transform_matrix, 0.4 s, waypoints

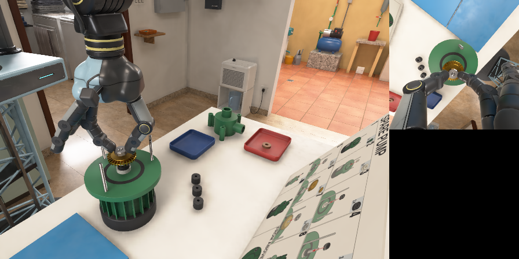R 619 -81 192, -1 -1 -100, -96 -29 1, 18, tips 0 -24 175, 30 110 168, 0 18 177, -30 116 165. Base. Camera 896 -412 467, -29 81 -51, 94 35 3
matrix: 0.291 -0.957 -0.008 0.619 -0.957 -0.291 -0.007 -0.081 0.004 0.010 -1.000 0.192; gripper: 0.018; thumb: 0.000 -0.024 0.175; index: 0.030 0.110 0.168; middle: 0.000 0.018 0.177; ring: -0.030 0.116 0.165
base: 0.000 0.000 0.000

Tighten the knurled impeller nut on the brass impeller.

matrix: 0.303 -0.953 -0.011 0.619 -0.953 -0.303 -0.002 -0.081 -0.001 0.011 -1.000 0.189; gripper: 0.023; thumb: 0.000 -0.026 0.175; index: 0.030 0.110 0.169; middle: 0.000 0.020 0.178; ring: -0.030 0.116 0.164
